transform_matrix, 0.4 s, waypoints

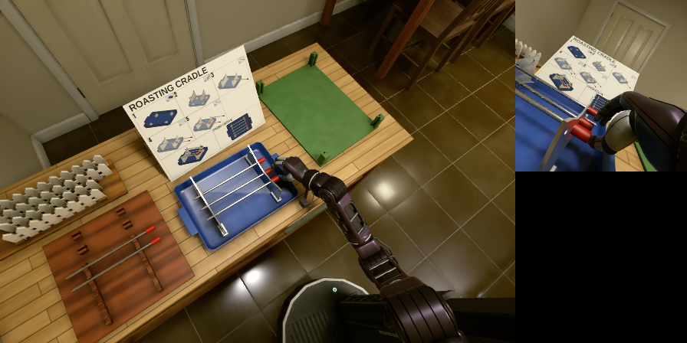R 132 -627 864, 37 -37 -85, 21 -86 47, 22, tips 12 22 104, 20 56 105, 5 57 105, -8 34 56, -18 33 50. Base. Camera 375 -308 1695, -20 -37 -91, -94 35 6
matrix: 0.903 0.213 0.373 0.132 0.357 -0.856 -0.374 -0.627 0.239 0.471 -0.849 0.864; gripper: 0.022; thumb: 0.012 0.022 0.104; index: 0.020 0.056 0.105; middle: 0.005 0.057 0.105; ring: -0.008 0.034 0.056; little: -0.018 0.033 0.050
base: 0.000 0.000 0.000

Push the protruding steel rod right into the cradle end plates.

matrix: 0.899 0.207 0.385 0.118 0.369 -0.831 -0.416 -0.633 0.234 0.517 -0.824 0.896; thumb: 0.013 0.022 0.104; ring: -0.008 0.033 0.055
